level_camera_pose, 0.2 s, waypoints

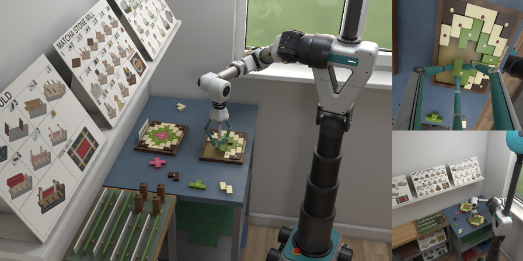R 98 1276 1815, 0 100 0, 88 0 -47, 28, tips 0 -20 199, 18 10 199, -18 10 199. Base. Camera 2198, 0 55 83, 100 0 0
R524819704500600500588500453028t500500500i500500500m500500500 B500500500

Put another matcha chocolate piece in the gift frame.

R524819704500600500587500451013t500502499i498499499m503498499
